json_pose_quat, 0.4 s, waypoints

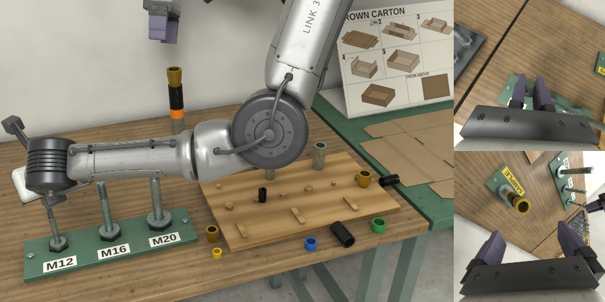R 481 -1 301, -8 41 -91, -25 87 41, 94. L 507 421 158, 64 -38 -67, -51 -86 0, 17. Base. Camera -68 915 672, 33 -77 -55, -92 -39 -1
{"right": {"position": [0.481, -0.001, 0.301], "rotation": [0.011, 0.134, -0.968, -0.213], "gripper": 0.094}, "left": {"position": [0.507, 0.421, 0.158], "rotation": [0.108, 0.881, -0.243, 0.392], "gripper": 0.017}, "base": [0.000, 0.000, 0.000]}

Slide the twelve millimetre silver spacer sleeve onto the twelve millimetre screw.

{"right": {"position": [0.480, -0.001, 0.301]}, "left": {"position": [0.506, 0.420, 0.121], "gripper": 0.010}}
